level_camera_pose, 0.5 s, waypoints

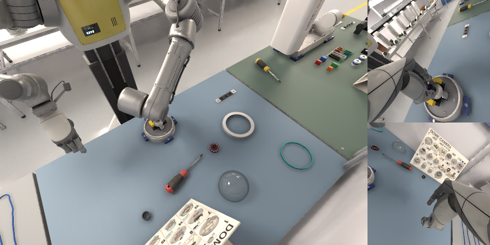R -388 562 322, 0 100 0, 59 0 -81, 22, tips 14 24 134, 16 77 135, 7 47 80, -11 43 71. L -140 610 477, -1 100 0, -12 0 -99, 11, tips 16 -35 134, 26 -63 136, 6 -62 135, -12 -46 60. Base. Camera 705, -3 81 59, 100 4 0
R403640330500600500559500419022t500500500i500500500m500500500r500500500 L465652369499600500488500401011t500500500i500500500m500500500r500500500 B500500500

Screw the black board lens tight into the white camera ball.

L465652370500600501406500466000t500486496i498509497m500505498
